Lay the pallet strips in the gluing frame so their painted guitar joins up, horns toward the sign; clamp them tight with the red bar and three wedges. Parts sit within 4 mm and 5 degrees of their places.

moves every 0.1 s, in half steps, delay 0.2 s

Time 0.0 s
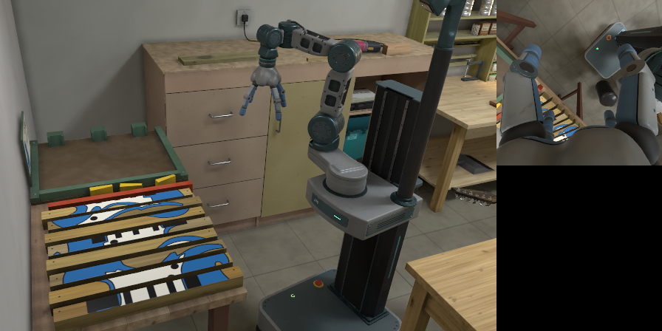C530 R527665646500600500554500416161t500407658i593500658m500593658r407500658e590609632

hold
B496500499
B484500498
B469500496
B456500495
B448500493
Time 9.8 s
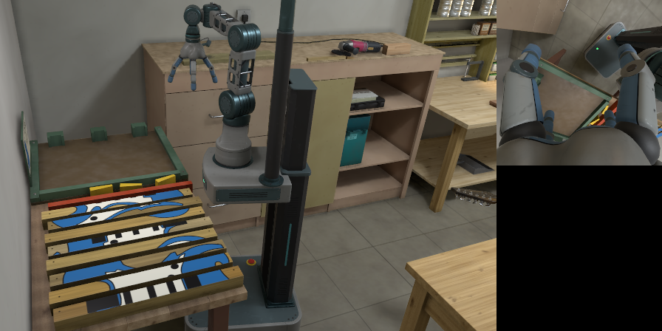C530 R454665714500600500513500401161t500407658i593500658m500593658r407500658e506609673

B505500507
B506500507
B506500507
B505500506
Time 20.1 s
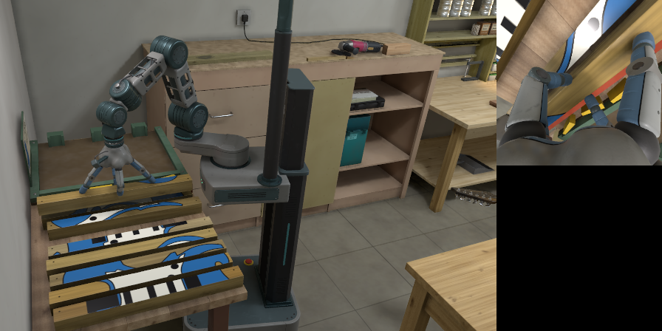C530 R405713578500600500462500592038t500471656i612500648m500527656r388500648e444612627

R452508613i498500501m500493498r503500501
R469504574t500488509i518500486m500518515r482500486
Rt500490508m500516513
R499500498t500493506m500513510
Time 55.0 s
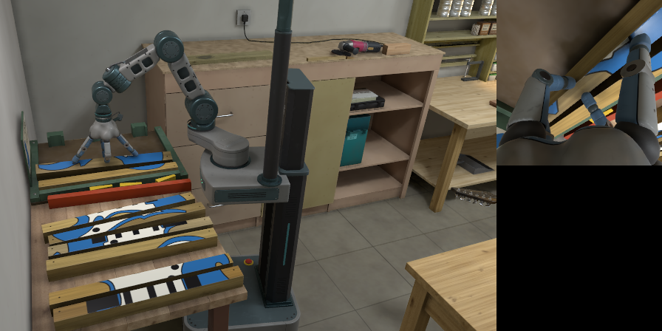C530 R380721635497600498539500408002t500486650i609500650m500506645r389500649e439615655

R499500498500500500500t500502501i501500499m500506507r499500500
Rt500499503i501500499m500510508r499500499
Rt500498503i503500498m500511508r498500499
Rt500495504i504500497m500513507r496500497
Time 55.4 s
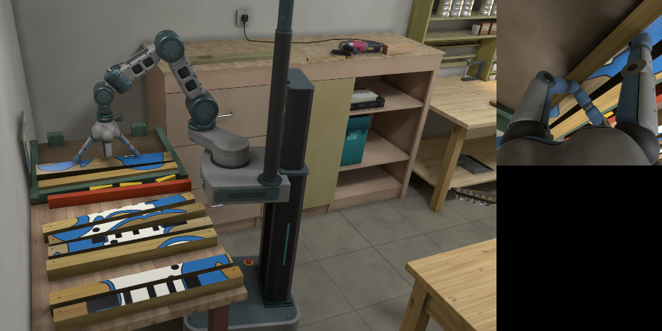C530 R380721636497600499538500408000t500486651i612500648m500502645r387500648e439615655

Rt500497503i505500496m500508505r495500496
Ri504500496r495500496
Ri504500497m500501501
Rt500502500i501500499m500499500r498500498
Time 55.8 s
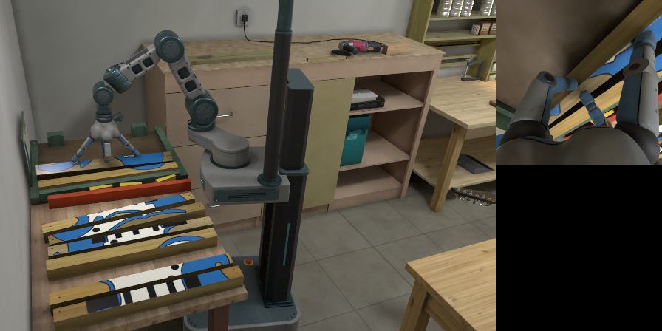C530 R380721636496600499538500408014t500482655i616500645m500515654r384500646e439615655

Ri499500501r498500499
Rt500502499i499500501r499500499
Rt500502499m500499500r501500501
Rt500499500i501500499m500502501r501500500
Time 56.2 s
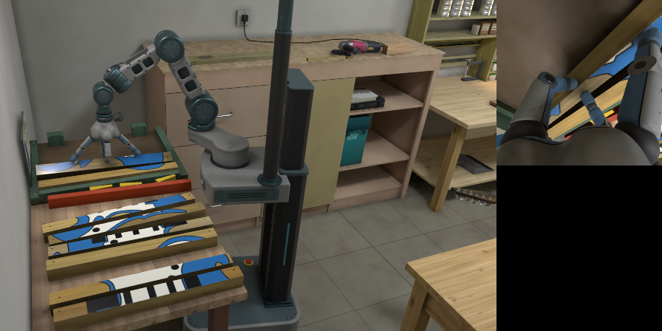C530 R380721636496600498538500408015t500482656i618500643m500516654r381500643e439615655

Rt500491501i504500497m500510502r498500498
Rt500485502i506500495m500517503r495500495
Rt500486501i505500495m500516502
Rt500491500m500510501r497500497
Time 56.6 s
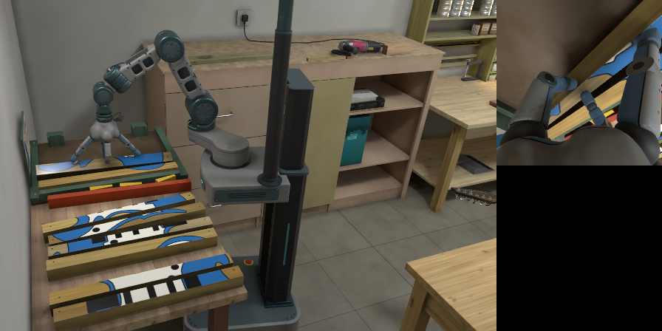C530 R380721636496600498538500408020t500479656i619500643m500518655r381500642e439615655

Rt500496500
Rt500499500
Rt500501500
R500494500
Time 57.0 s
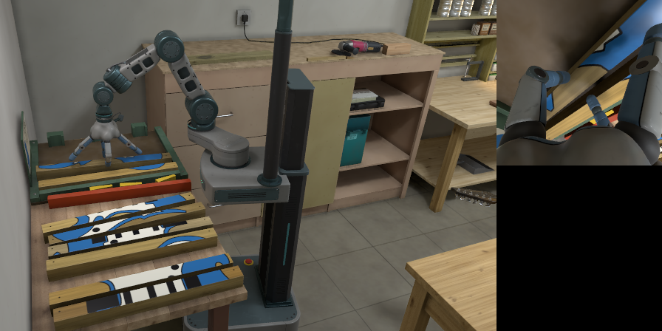C530 R380721636496600498538500408050t500465657i624500639m500534658r377500638e439615655

R500488500t500501500
R500486500
R500486500
hold
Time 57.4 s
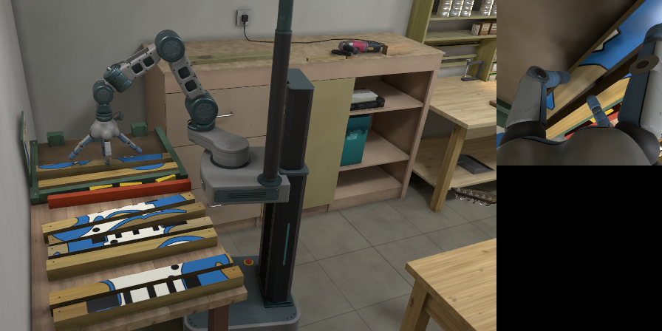C530 R380719636496600498538500408049t500466657i624500638m500534658r376500638e440615655

hold
hold
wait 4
R497510508
R495522515
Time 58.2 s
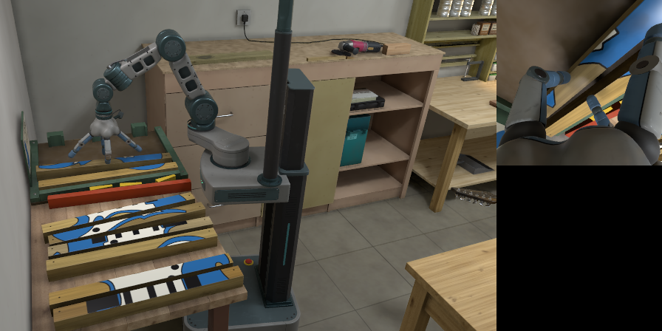C530 R380718636496600498538500408049t500466657i624500638m500534658r376500638e441615655

R495528512
R498526504
R500524500
R500520500
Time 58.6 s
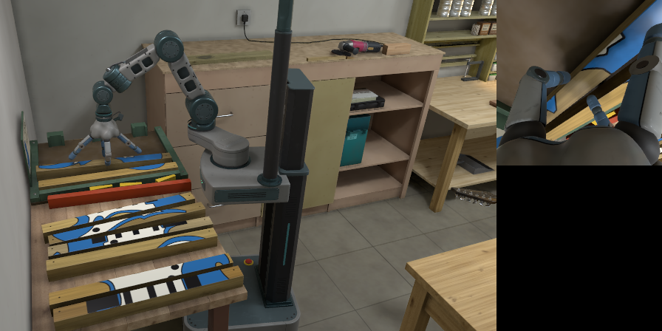C530 R379722638496600498538500408049t500466657i624500638m500534658r376500638e439616656

R500512500
R500504500500500500500
hold
Rt500504500m500495500
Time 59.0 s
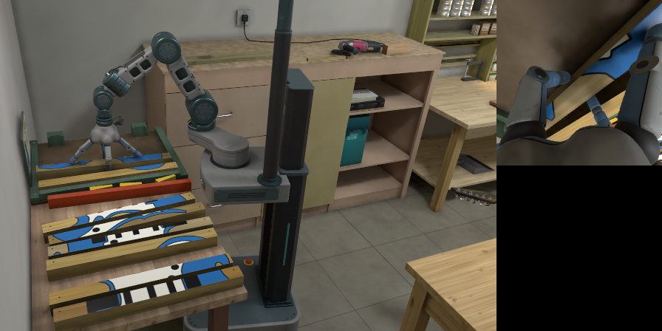C530 R379726638496600498538500408049t500466657i624500638m500534658r376500638e436617655

hold
Rt500505500m500495500
Rt500505500m500500499
Rt500505498m500491496
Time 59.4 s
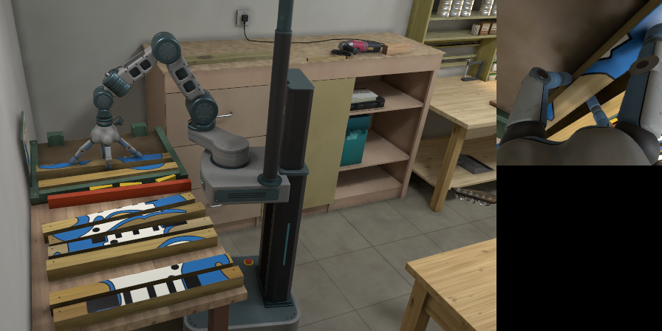C530 R379726638496600498538500408043t500469657i624500638m500531658r376500638e436617655

Rt500514494i497500503m500475489r502500502
Rt500522488i494500506m500462479r504500504
Rt500524487i493500506m500460476r507500505
R500498500i492500506r507500505
R502490496i492500506m500461477r507500505
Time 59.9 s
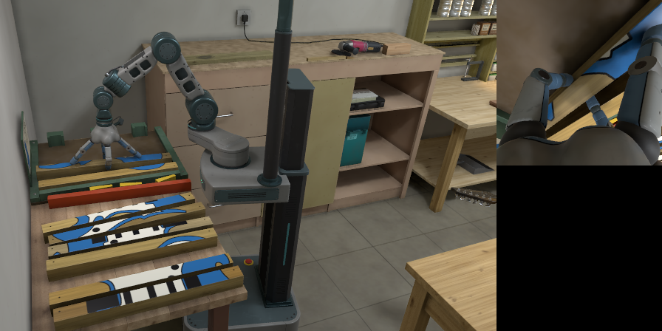C530 R379726638497600499538500408038t500472657i622500640m500529657r378500640e436617655

R503484492i493500505r507500505
R502484493i493500505
hold
R500494500
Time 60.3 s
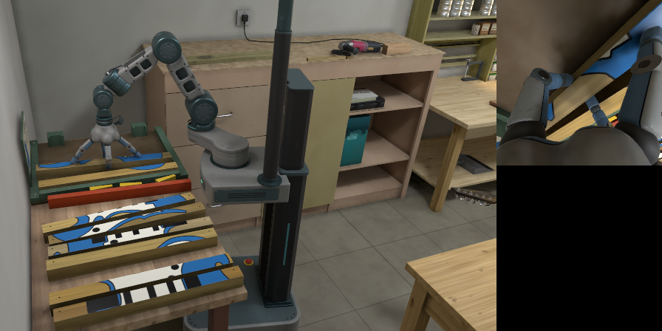C530 R380724637497600498538500408038t500472656i620500641m500529657r380500641e437616655

hold
R502494499
hold
hold
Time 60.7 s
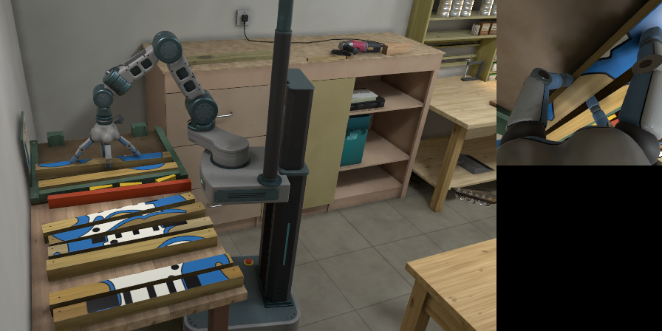C530 R380724637496600498538500408038t500472656i619500642m500529657r380500641e438616655

hold
R508498501
R516498500
R516500500499500498500
R510502499
R506510500500502497500
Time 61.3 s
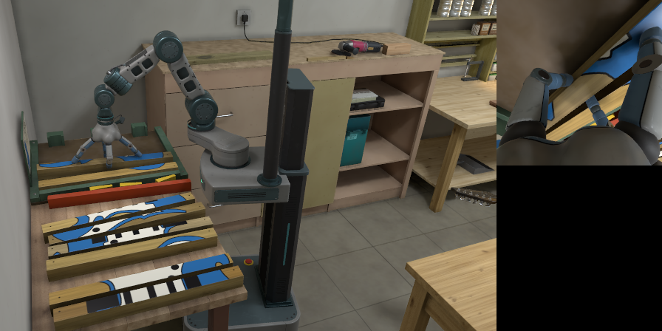C530 R381724636497600498538500408038t500472656i619500642m500529657r380500641e439616655

R504514499502502496500
R502516499502500493500
R500514500
R500508500
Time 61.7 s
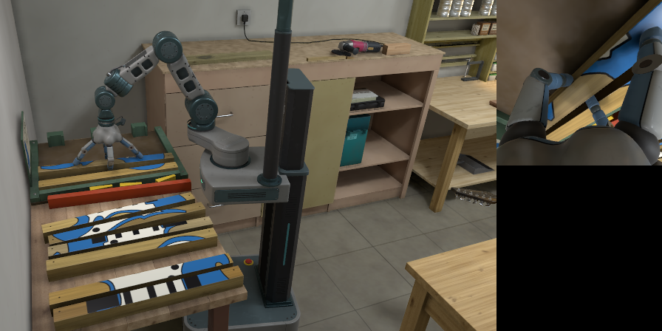C530 R382726636498600498538499408038t500472656i619500642m500529657r381500641e437616655

hold
hold
R501498502500500500500
hold
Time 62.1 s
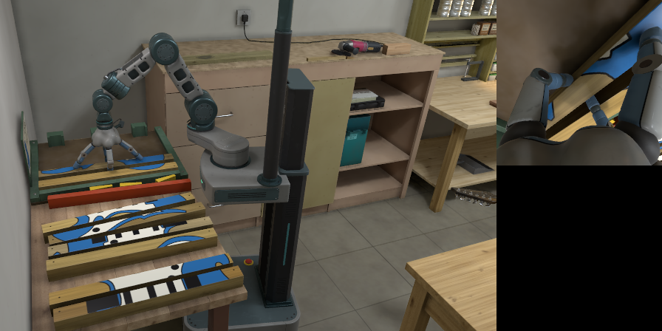C530 R382728636501600499538499408038t500472656i619500642m500529657r381500641e435618654

hold
R503500500t500512494i497500503m500478490r503500502
Rt500499500i500500501m500499500r499500500
Rt500498500i499500500m500502500r500500501
Rt500497500i501500499m500503500r501500500
R500500500r499500499
Ri499500500
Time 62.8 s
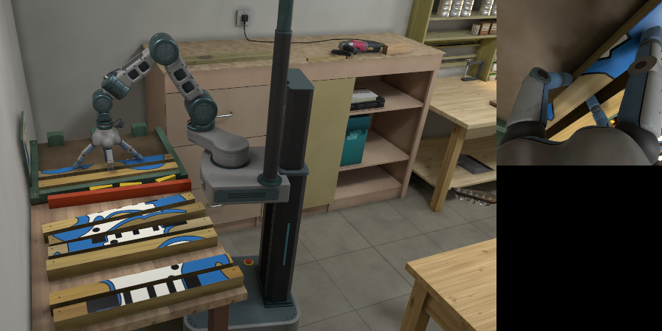C530 R382728636501600499538499408042t500470657i620500642m500531658r380500641e435618653

R498498501496500498500i499500500r501500501
R498496501488500495500t500501500
R500492503477502491500i499500501
R500490500471500488500t500499501i502500499m500501500r499500499
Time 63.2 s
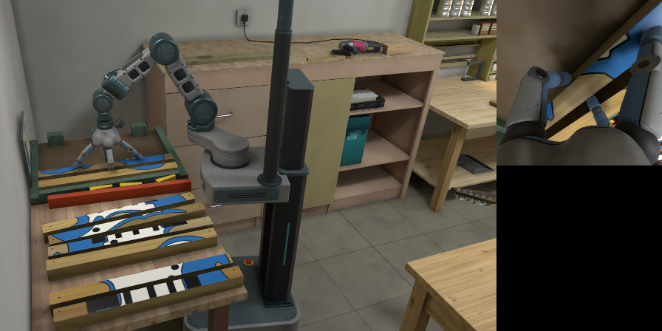C530 R382728636501600498538498408046t500468657i620500641m500533658r379500640e435618654

R503490492471500488500r498500499
R509492479475500490500
R512494468482500492500t500502499
R515498466i500500499
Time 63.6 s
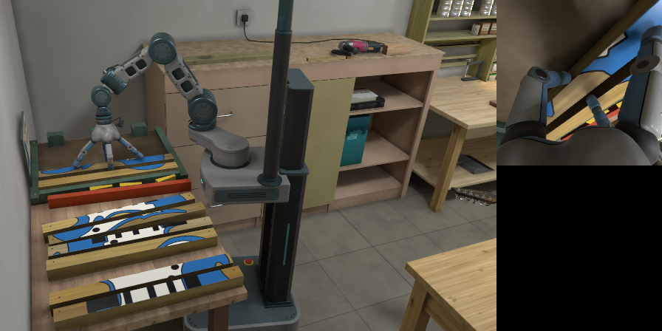C530 R382726635508598481537479409049t500466658i621500640m500533658r379500640e432619660

R512500474i501500499
Rt500504499i499500500
R502500496i499500500
hold
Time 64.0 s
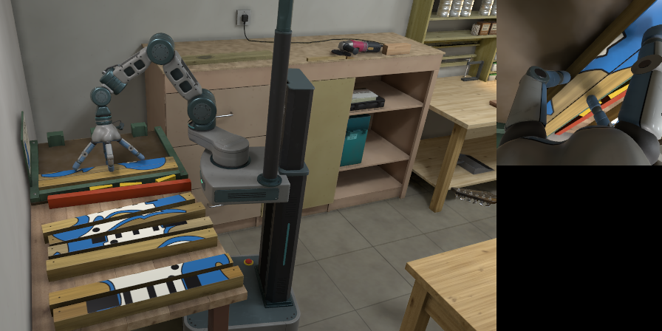C530 R385725629512596473536471411049t500465657i622500640m500534658r378500640e431620661

Rt500505498
R500498500t500506498i501500500
R497492505507500505500i500500501
R495482512515500508500t500507498i501500500
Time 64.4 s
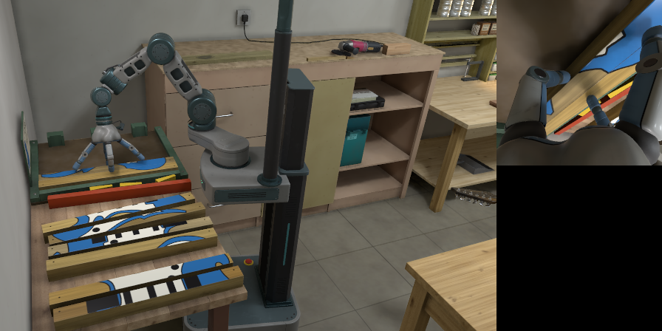C530 R385725629512596473536471411050t500465657i621500640m500534658r378500640e431619660

R495458510521500509500
R500440503519500507500t500499501r500500499
R507440486517500507500t500496502i501500499r499500499
R515452466515498505500t500495502i501500499r498500498
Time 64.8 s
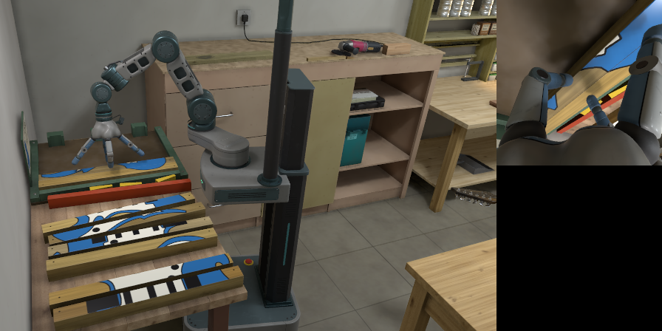C530 R384719631507598483537482409043t500472655i622500640m500534658r378500640e436617659

R527474434511496504500
R538492406508494503500i501500499
R546500388507494502500
R550502380505494503500i501500499r499500500
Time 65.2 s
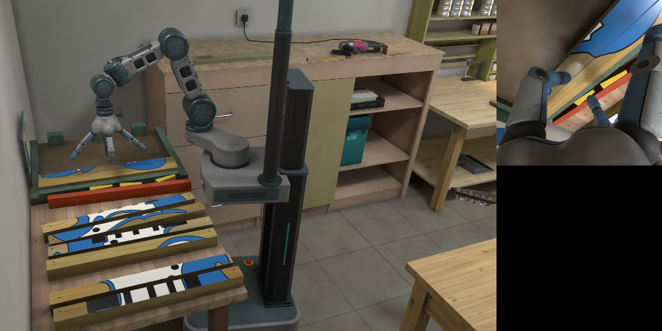C530 R388711622504600492539491408048t500467658i623500639m500534658r377500638e443613654

R551504379505494503500
R551504379505494503500
R551506379504494502500
R551512382504494502500
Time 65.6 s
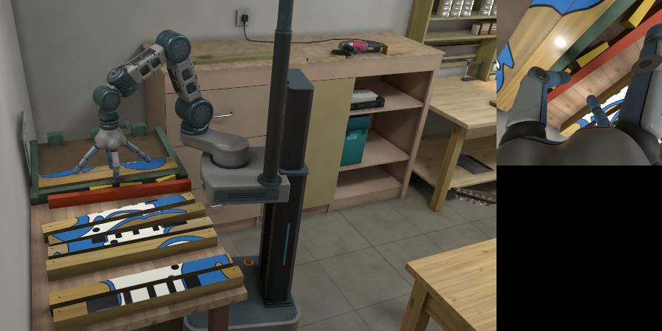C530 R398712597501600497543497410048t500467658i624500638m500534658r376500638e445612642

R547530393e487518424
R541546407501498502500e486524425
R529546433
R517534456
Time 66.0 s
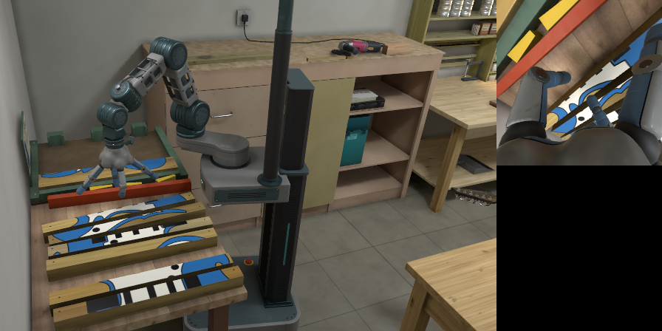C530 R408716573500600500546500411048t500467658i624500638m500534658r376500638e443614627

R509518479
R502506496
hold
hold
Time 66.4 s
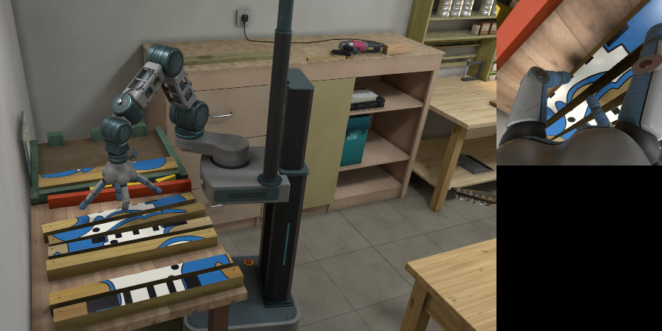C530 R411722565500600500546500411048t500467658i624500638m500534658r376500638e441617617

hold
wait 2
R498516501
R498530501
R498534501502500499500
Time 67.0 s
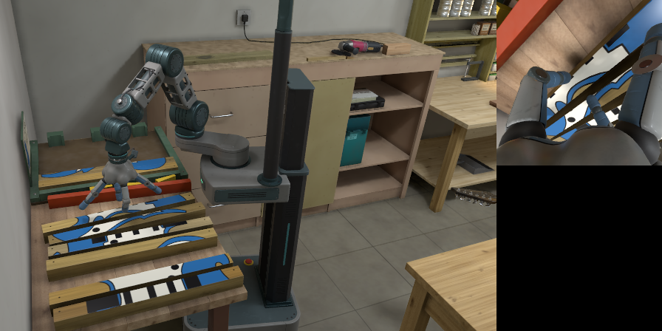C530 R411722565500600500546500411048t500467658i624500638m500534658r376500638e441617617

R498528501
R500524500
R500522500t500505500m500494500
hold
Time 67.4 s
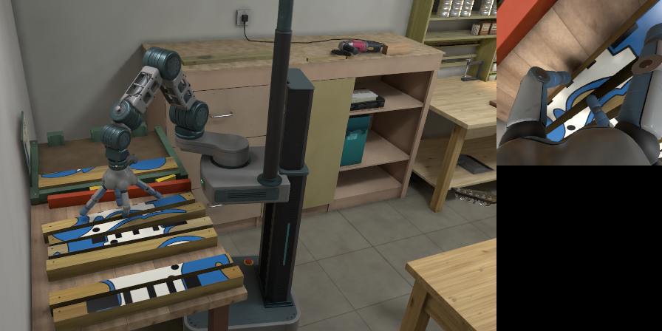C530 R411729566500600501546500411048t500467658i624500638m500534658r376500638e439619614

R500504500t500506500m500499500
Rt500505498i499500501m500491497
Rt500514493i494500505m500476489r503500503
Rt500521489i493500506m500464480r507500506
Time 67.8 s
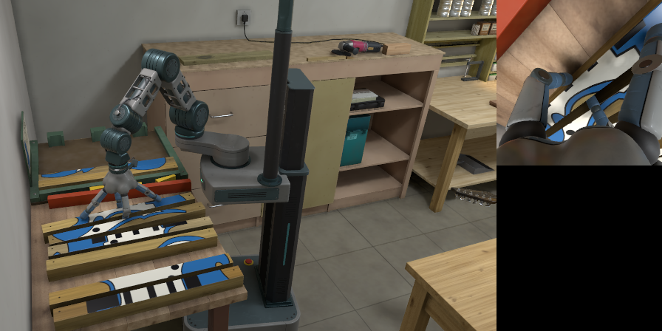C530 R411731565500600500546500411042t500471658i624500638m500531658r376500638e439620613

R500496500i493500506r507500506
R500478500t500522488i493500505m500462478r507500506
R497456500t500523488i493500505m500461477
R496426498i493500505r507500505
